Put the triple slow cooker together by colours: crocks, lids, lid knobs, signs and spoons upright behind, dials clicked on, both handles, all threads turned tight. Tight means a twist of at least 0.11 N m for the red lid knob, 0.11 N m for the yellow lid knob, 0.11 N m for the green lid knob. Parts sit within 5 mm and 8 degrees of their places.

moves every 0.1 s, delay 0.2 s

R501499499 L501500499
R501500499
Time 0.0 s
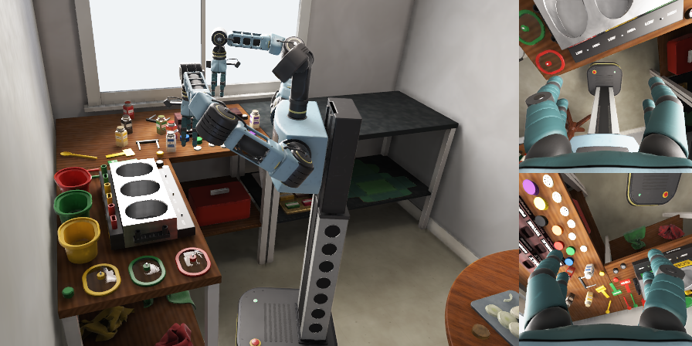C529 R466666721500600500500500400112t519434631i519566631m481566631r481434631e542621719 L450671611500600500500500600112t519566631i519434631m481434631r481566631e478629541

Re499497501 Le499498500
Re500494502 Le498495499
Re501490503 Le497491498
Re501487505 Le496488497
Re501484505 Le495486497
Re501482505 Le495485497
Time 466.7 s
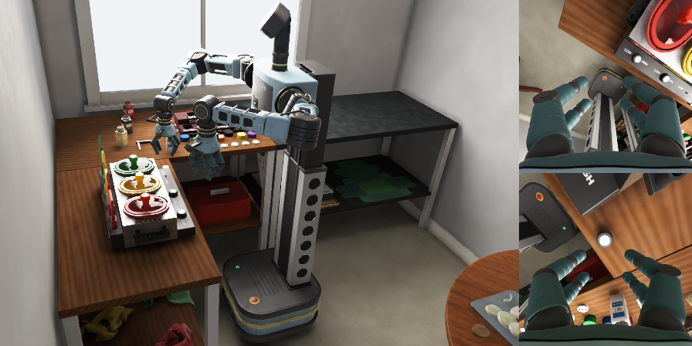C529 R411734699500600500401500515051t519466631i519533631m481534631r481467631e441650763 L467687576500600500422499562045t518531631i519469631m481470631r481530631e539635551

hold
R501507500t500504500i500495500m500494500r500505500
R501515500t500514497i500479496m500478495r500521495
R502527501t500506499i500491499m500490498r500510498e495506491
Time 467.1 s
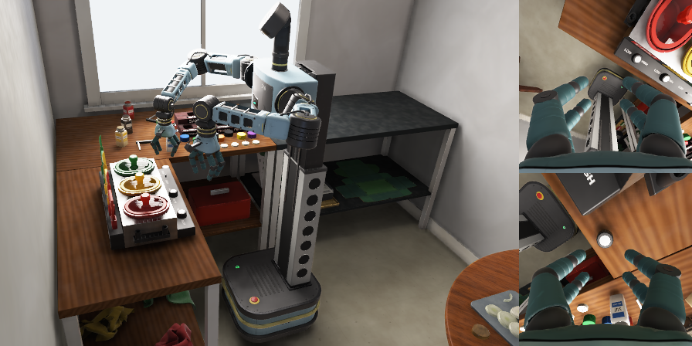C529 R411734699500600500401500515051t519466631i519533631m481534631r481467631e441650763 L466687576500600500422499562045t518531631i519469631m481470631r481530631e539635551

R502534501t500498501i500502501m500503501r500497501e495509490
R502534500i500510502m500511502
R501530500t500495501m500509502r500491502
R501524500
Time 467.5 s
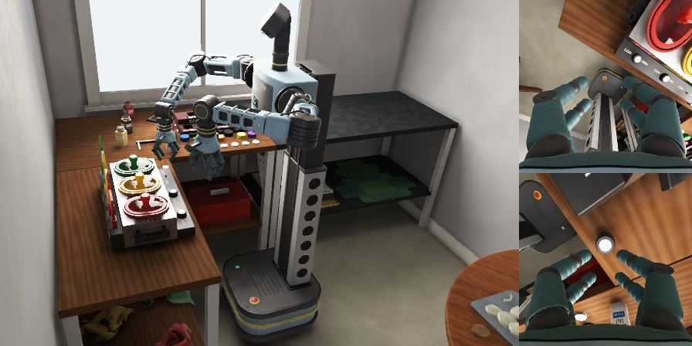C529 R411742699501600501401501515037t519472631i519525630m481525630r481475630e440652761 L467687576500600500422499562045t518531631i519469631m481470631r481530631e539635551

R501518501
R501512501
hold
hold
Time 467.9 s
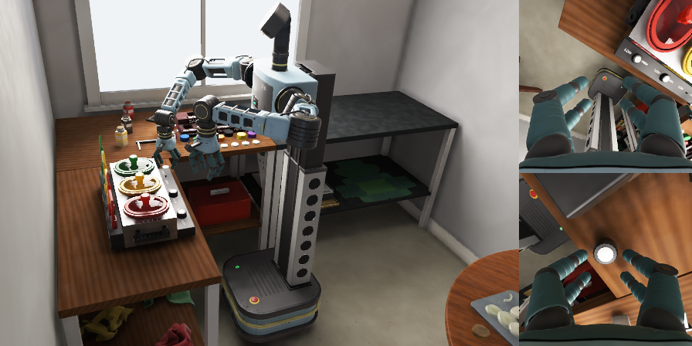C529 R411751699501600501401501515046t519469631i519531631m481531631r481469631e439656758 L467687576500600500422499562045t518531631i519469631m481470631r481530631e539635551

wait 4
R501499500
hold
hold
Rt500512500i500488500m500488500r500512500
hold
R501500500t500503500i500498500m500498500r500502500
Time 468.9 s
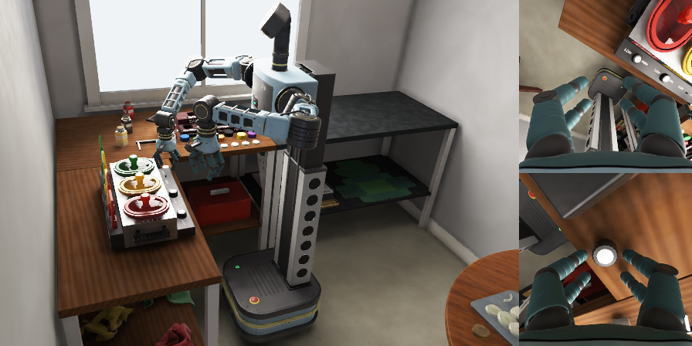C529 R411751699500600500401500515046t519469631i519531631m481531631r481469631e439656757 L467687576500600500422499562045t518531631i519469631m481470631r481530631e539635551

Rt500509497i500484495m500484495r500516495
Rt500524489i500463481m500465481r500535481
Rt500536479i500449462m500451462r500549463
R501496500t500537478i500449460m500461466r500539466
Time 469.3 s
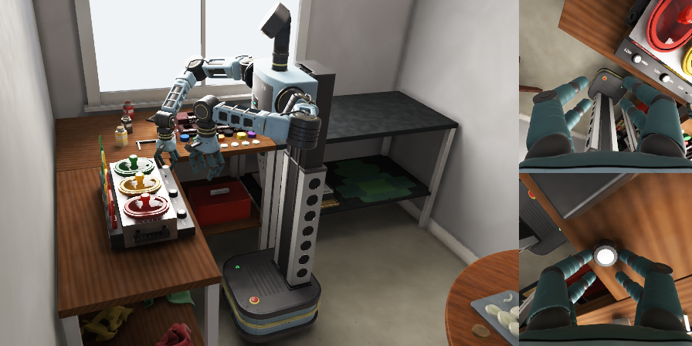C529 R411751699500600500401500515029t519477631i519523631m481518630r481482630e439656757 L467687576500600500422499562045t518531631i519469631m481470631r481530631e539635551

R501489500t500536480i500449461m500468474r500532474
R501480500500501501500t499534482i500450463m500470476r500530476
R501470501t499533483i500451465m500471477r500529478
R501460501500506500500t499532484i500452466m500471478r500528478
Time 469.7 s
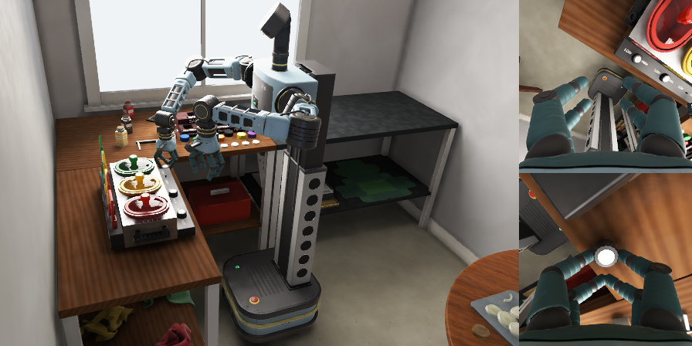C529 R411751699500600500401500515026t519480629i519522631m481504624r481495624e439656758 L466687576500600500422499562045t518531631i519469631m481470631r481530631e539635551

R501450501500513500500t500531485i500453468m500473479r500527480
R501443498500522500500t501530486i500454470m500474481r500526481
R502438494500530500500t501529486i500455471m500475482r500525482
R505442483500536499500t500529487i500456472m500475483r500524483
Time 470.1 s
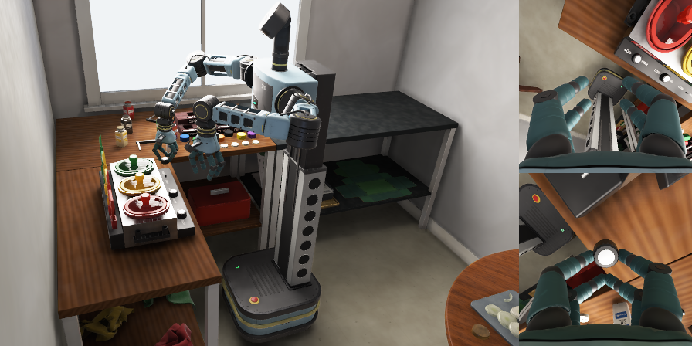C529 R411739699500600500402500520026t518480629i519522631m481505625r481495625e441651761 L467687576500600500422499562045t518531631i519469631m481470631r481530631e539635551

R509451468500540499500t500528487i500456473m500476483r500524484e490483483
R512466452500542499500i500457474m500476484e482487468
R514481442500543500500t500527488m500477484r500523485e478492457
R515492438500540500500i500458475m500477485e478497450
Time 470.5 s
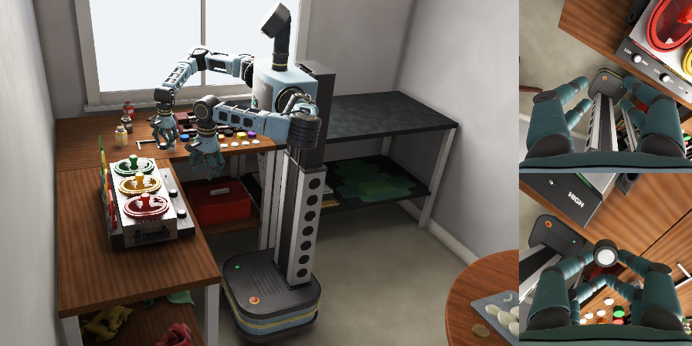C529 R413719693500600500419500559026t519479629i519522631m481505625r481495625e440644760 L467687576500600500422500562045t518531631i519469631m481470631r481530631e539634551

R515497440500535500500r500522485e481498449
R514502447500527500500e485502452
R512507456499519500500t500526489i500459476m500478485r500522486
R509511468499512500500
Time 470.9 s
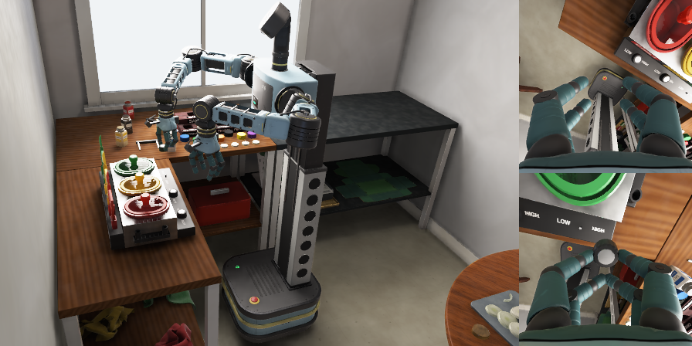C529 R418716673500600501451499587027t519479629i519522631m481505626r481495625e434643744 L466687576500600500422500562045t518531631i519469631m481470631r481530631e539635551

R505514481
R503512491i500460477m500479486r500521486
Rt500525490i500460478
Rm500480487r500520487
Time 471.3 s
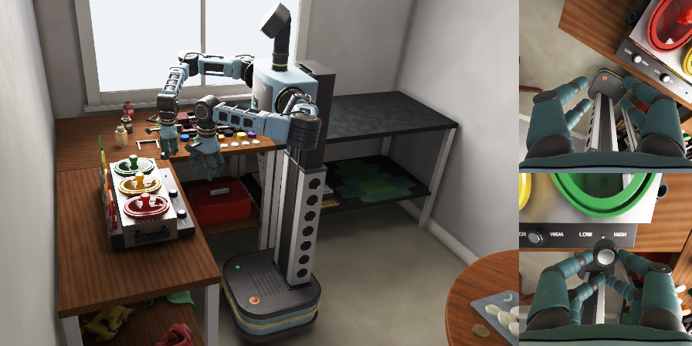C529 R421720663501600501464500593027t519479630i519522631m481505626r481495626e433646736 L467687576500600500422499562045t518531631i519469631m481470631r481530631e539635551

Ri500461478
hold
hold
R500506501
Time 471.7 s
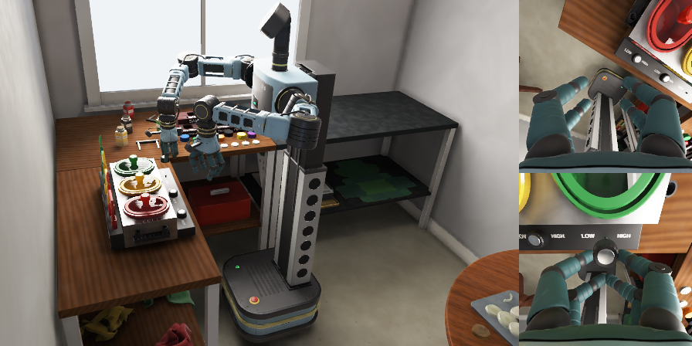C529 R421721662500600500464500593027t519479630i519522631m481505626r481495626e432646736 L467687576500600500422499562045t518531631i519469631m481470631r481530631e539635551

R500514502
R501525502
R501531502501500501500t499524490i500461479m500481488r500519488
R502532502
R501528501
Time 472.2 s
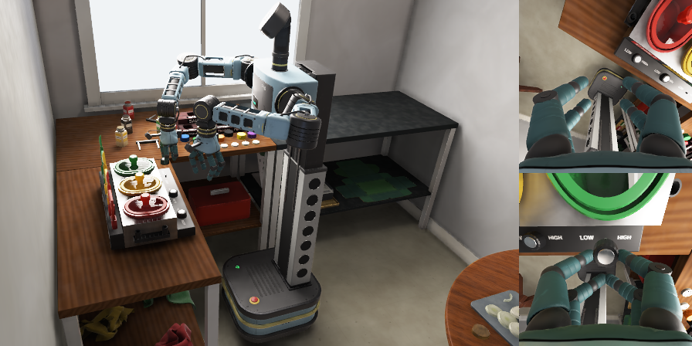C529 R421726663501600500464500593027t519479630i519522631m481505626r481495626e432649735 L467687576500600500422499562045t518531631i519469631m481470631r481530631e539635551

R501523501
R501519501
R501516501
R501513501
